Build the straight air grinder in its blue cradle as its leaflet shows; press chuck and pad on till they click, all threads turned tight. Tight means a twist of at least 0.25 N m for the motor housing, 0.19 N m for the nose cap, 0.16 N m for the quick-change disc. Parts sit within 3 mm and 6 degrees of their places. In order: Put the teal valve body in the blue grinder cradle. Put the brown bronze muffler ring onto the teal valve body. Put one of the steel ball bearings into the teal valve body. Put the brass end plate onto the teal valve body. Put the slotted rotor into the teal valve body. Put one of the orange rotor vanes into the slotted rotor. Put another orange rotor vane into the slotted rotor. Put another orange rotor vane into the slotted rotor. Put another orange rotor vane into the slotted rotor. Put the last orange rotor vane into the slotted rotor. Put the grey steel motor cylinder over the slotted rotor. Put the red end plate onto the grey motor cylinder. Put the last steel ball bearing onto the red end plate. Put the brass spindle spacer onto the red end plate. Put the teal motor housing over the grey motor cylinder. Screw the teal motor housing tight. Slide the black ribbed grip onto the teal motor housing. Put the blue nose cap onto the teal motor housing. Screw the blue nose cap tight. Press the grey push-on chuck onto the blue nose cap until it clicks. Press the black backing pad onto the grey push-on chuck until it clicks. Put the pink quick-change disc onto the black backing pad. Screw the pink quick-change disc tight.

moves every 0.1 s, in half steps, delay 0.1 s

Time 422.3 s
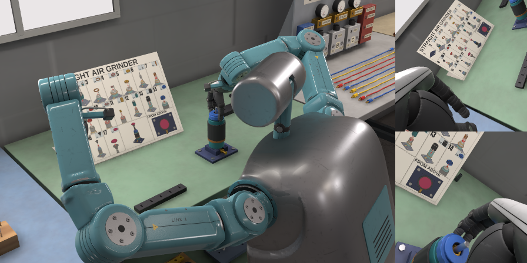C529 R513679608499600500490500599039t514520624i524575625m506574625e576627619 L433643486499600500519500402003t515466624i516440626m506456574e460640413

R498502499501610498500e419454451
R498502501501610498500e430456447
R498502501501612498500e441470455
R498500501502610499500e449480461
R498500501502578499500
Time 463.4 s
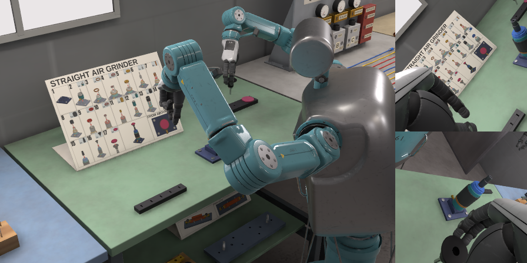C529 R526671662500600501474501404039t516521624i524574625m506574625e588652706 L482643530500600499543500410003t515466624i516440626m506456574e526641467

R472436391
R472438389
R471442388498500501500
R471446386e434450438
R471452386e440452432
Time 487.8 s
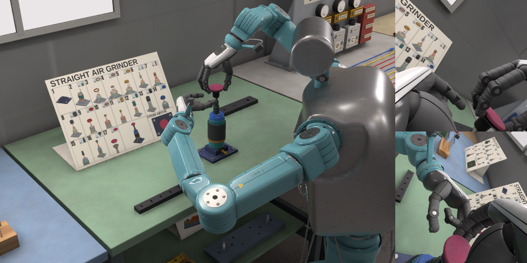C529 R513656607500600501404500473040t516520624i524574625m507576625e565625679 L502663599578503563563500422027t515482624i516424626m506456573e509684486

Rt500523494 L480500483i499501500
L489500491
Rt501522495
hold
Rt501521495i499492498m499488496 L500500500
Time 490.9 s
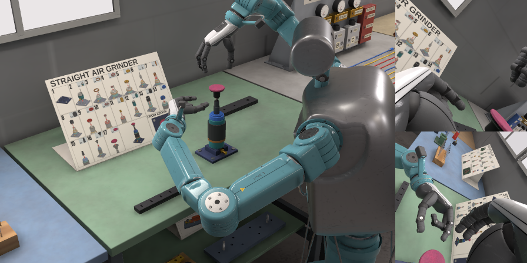C529 R513639607500600501404500473063t515508625i524586625m507586625e567617674 L499663596578503563563500422026t515482624i515425626m506456574e510684486

hold
hold
hold
hold
hold
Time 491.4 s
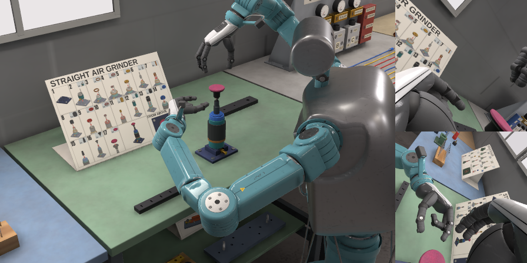C529 R513639607500600501404500473063t515508625i524586625m507586625e567617674 L499663596578503563563500422026t515482624i515425626m506456574e510684486

done
